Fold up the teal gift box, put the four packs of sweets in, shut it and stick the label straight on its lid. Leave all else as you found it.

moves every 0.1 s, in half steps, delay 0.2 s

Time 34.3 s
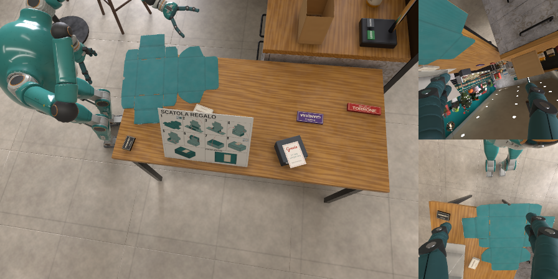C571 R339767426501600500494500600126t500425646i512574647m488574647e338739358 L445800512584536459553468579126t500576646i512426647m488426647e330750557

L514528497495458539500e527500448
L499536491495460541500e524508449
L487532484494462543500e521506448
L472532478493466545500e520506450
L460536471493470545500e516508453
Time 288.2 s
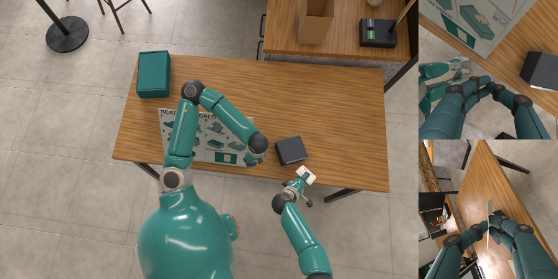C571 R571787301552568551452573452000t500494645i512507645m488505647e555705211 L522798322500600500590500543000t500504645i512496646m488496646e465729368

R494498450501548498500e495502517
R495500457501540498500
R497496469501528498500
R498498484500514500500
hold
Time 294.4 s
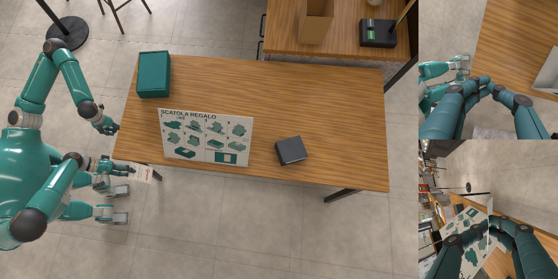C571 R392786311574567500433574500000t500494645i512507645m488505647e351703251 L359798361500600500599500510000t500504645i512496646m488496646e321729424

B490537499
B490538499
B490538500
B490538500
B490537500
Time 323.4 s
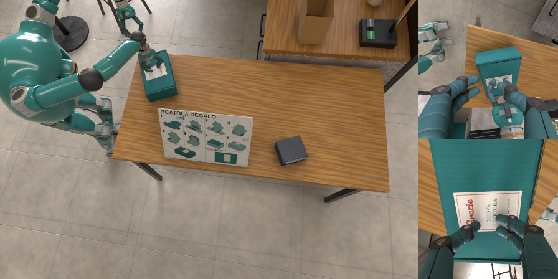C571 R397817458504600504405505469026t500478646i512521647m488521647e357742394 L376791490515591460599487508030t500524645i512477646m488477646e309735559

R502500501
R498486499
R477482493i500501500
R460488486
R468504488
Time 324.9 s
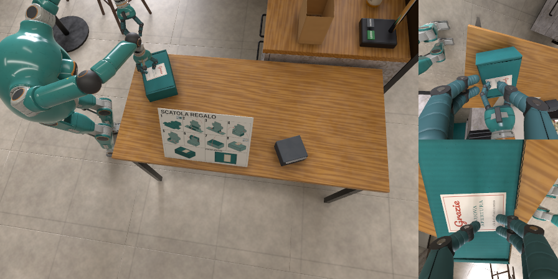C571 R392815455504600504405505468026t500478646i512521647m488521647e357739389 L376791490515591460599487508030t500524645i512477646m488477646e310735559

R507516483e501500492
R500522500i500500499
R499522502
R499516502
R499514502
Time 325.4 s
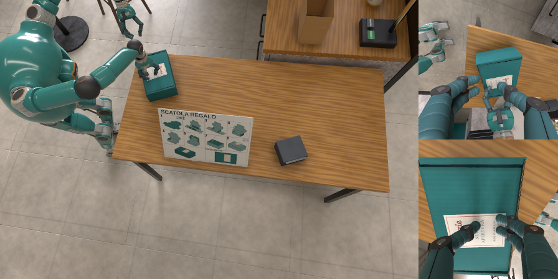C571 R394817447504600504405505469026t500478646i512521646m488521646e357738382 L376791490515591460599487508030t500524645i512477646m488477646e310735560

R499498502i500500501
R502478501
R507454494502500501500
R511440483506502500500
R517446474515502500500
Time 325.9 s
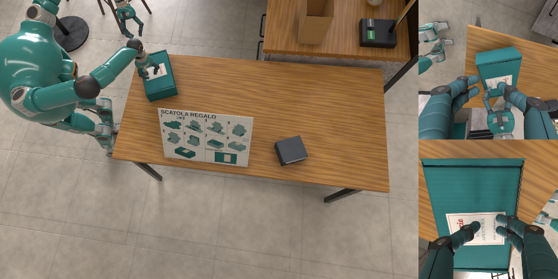C571 R395814447504600504405505468026t500478646i512521647m488521647e357738382 L376791490515591460599487508030t500524645i512477646m488477646e310735560

R521458469520500499500
R513478479514500501500
R503492493
hold
hold
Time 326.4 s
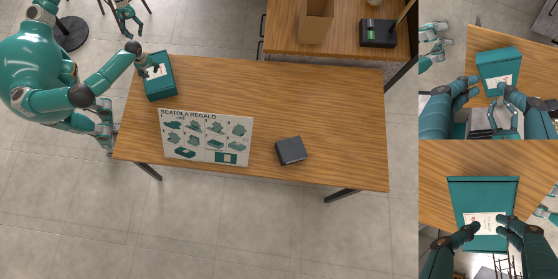C571 R398803442504599516405509470026t500478646i512521647m488521647e356734371 L376791490515591460599487508030t500524645i512477646m488477646e309735560

R500494478504500500500t500496500i500504500m500504500 L497498503t500505500i500495500m500495500
R499486454508500501500t500488500i500513500m500513500 L493496508t500513500i500487500m500486500
R497478432512502503500t500484500i500516500m500517500 L489494511t500514500i500486500m500485500
R495474421514502501500m500513500 L486494514
R494472416516500502500 L486492514m500495500
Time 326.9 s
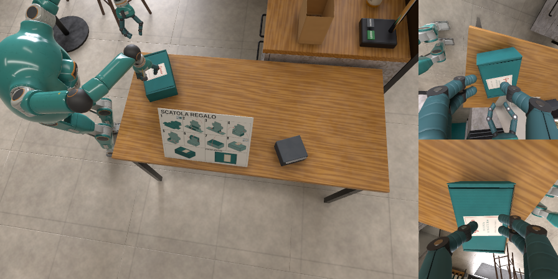C571 R398801435504598520405510470041t500470646i512528647m488528647e354733365 L375790491515591460599487508046t500532645i512469647m488469647e309735560

R494470416516500504500 L487492516
R497472415514500503500e459496424 L487492516
R496472417514500501500i500501500 L486494514
R496474429514502501500 L489494513
R497482447510500502500 L492494510
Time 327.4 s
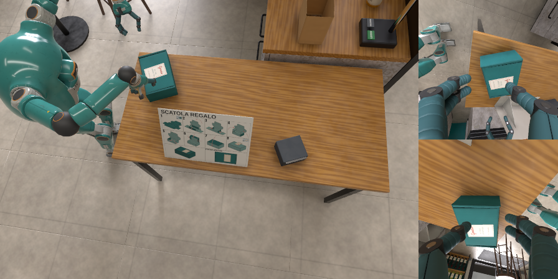C571 R397793412502594534405512473059t500461646i512537647m488538647e345733341 L371788495515591460599487508060t500539645i512462646m488462647e304735563

R500490472506500502500
L499500502
R500502500
hold
hold
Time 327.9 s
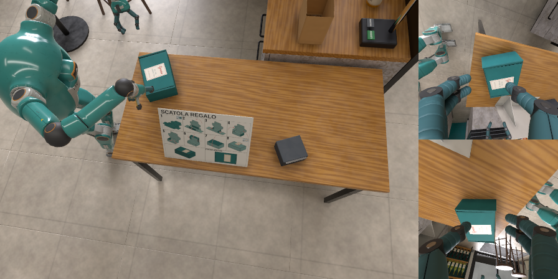C571 R397790403502592540404513474059t500461646i512538647m488538647e339734331 L370787497515591460599487508060t500539645i512462646m488462647e301735564

hold
L500500500
L500498500
hold
hold
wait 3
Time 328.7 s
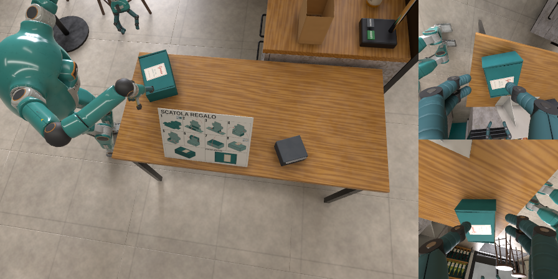C571 R396790403502592540404513474059t500461646i512538647m488538647e339734331 L370787497515591460599487508060t500539645i512462646m488462647e301734564

hold
hold
hold
hold
hold
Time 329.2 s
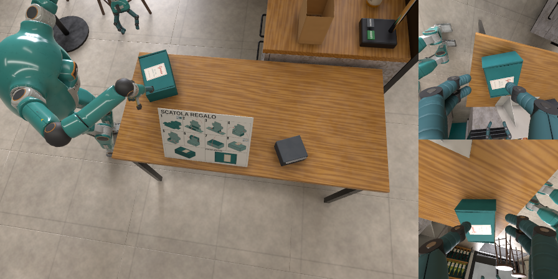C571 R396790403502592540404513474059t500461646i512538647m488538647e339734331 L370787497515591460599487508060t500539645i512462646m488462647e301734564

done
